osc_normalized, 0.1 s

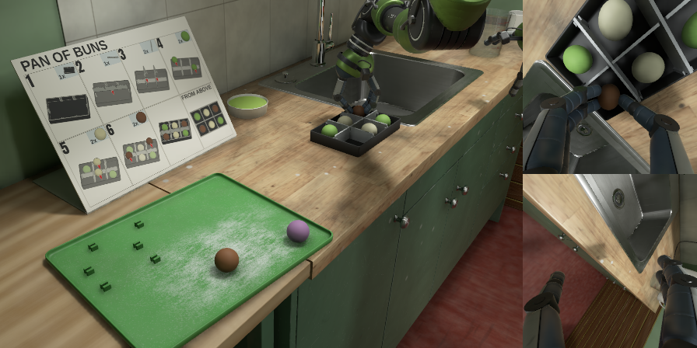R 508 -300 128, 63 -11 -77, 76 -13 64, 126, tips 0 -75 146, 12 74 147, -12 74 147. L 610 60 40, -5 -14 -99, 35 93 -15, 22, tips 0 20 145, 12 -20 146, -12 -20 146. Base. Camera -366 783 540, 78 -37 -50, -43 -90 -1

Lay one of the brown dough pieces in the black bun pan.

[0.000, 0.000, 0.000, 0.000, 0.000, 0.000, -1.00, 0.000, 0.000, 0.000, 0.000, 0.000, 0.000, 0.000, 0.000, 0.000, 0.002, -0.001, -0.010, 0.000, 0.000, 0.000, 0.87, 0.000, 0.000, 0.000, 0.000, 0.000, 0.000, 0.000, 0.000, 0.000, 0.000, 0.000, 0.000]
